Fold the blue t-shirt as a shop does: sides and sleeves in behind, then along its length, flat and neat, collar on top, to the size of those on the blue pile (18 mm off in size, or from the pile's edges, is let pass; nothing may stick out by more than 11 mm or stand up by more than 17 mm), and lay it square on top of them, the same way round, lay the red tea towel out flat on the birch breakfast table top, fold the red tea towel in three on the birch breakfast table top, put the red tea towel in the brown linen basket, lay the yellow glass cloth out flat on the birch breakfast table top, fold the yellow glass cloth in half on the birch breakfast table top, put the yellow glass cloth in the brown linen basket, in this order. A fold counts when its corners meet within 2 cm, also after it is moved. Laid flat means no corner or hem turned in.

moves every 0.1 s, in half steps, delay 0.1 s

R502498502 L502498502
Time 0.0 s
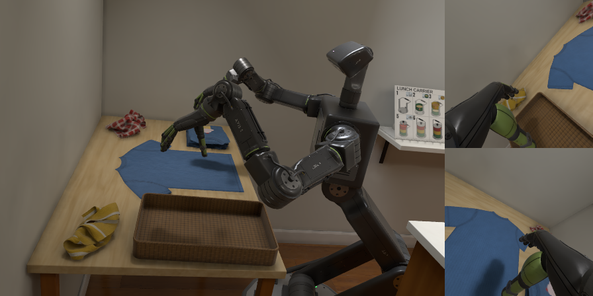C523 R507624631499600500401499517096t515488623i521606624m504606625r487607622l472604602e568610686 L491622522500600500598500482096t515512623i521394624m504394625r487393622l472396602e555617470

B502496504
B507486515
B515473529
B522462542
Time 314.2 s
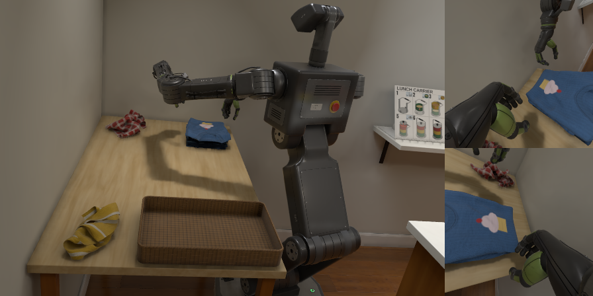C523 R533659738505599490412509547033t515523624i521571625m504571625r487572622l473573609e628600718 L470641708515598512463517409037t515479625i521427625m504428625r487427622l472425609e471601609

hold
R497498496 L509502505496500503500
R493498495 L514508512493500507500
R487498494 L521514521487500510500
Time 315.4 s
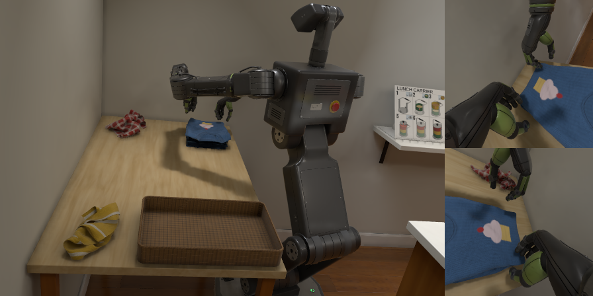C523 R524662735505599490412509547033t515523624i521571625m504571625r487572622l473573609e619601715 L483653722500600492460493408037t515479625i521427625m504428625r487427622l472425609e478601629

R497518496 L542522536
R499520496 L541522534
R502520498 L539524531
R504518499 L530528522
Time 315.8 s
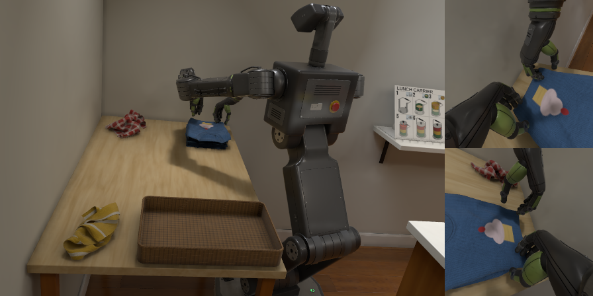C523 R523667735505599490412509547033t515523624i521571625m504571625r487572622l473573609e617603714 L491659730500600492460493408037t515479625i521427625m504428625r487427622l472425609e483604637

R504514497 L518532512e517508520
R504510497 L508528503
R502506498 L504518499
L504508497
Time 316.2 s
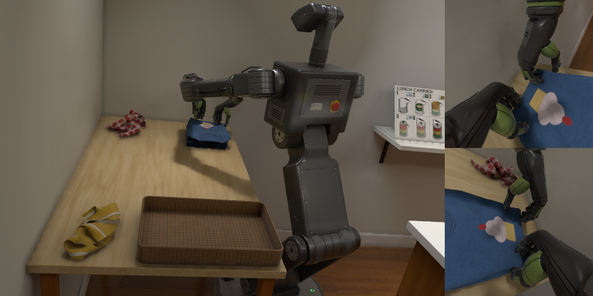C523 R523670735504599490412509547033t515523624i521570625m504570625r487571622l473573609e616605713 L494665733500600492460493408037t515479625i521427625m504428625r487427622l472425609e487606641

R504502497i500501500
R504502497500500500500
Ri500501501m499502501
L504498499
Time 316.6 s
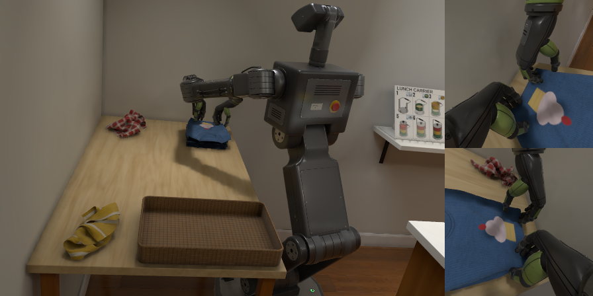C523 R523670735504599490412508547032t515523624i521570625m504570625r487571622l473573609e616605713 L494666733500600492460493408037t515479625i521427625m504428625r487427622l472425609e487607641

hold
L502502500
Ri500502500 L500508500
L498514498
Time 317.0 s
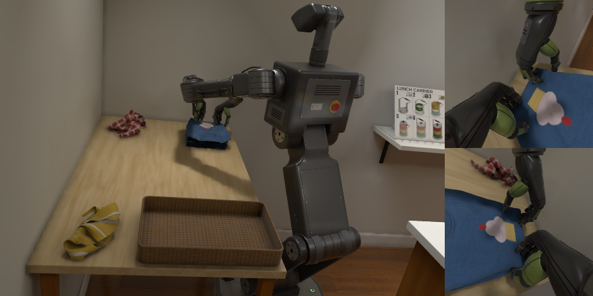C523 R523670735504599490412508547032t515523624i521570626m504570625r487571622l473573609e616605713 L494667733500600492460493408037t515479625i521427625m504428625r487427622l472425609e487607641

Rm500502501r500501500 L494514499
L488508498
L481502497
Ri500502500m501503500 L479500495
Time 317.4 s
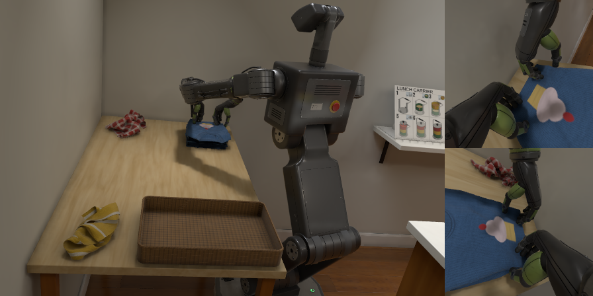C523 R523670735504599490412508547033t515523624i521571625m504570625r487572621l473573609e616605713 L492670733500600492460493408037t516479625i521427625m504428625r487427622l472425609e488608641

L477498495
Rm501503501 L477498495
L479496495m501500500
Ri500501500m500502501r500497500l500497500 L479498493
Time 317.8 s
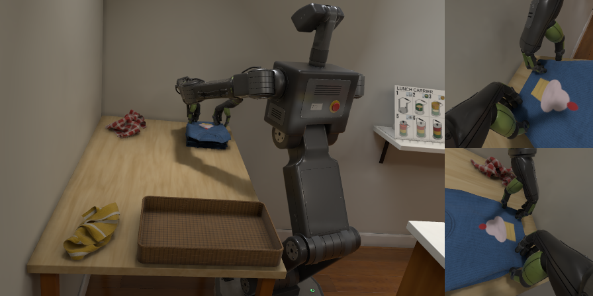C523 R523670735504599490412508547033t515523624i521571625m505571625r487572621l473573609e616605713 L487670732500600492460493408037t516479625i521427625m504428625r487427622l472425609e488608642

Rt500505500i500498500m499500500r500495500l500495500 L479498495m501499500
Rt501509499i500495500m499499500 L479494495
Rm500499500 L481490495
Rt500505499m500498500r500496500l500498500 L483486494m499500500
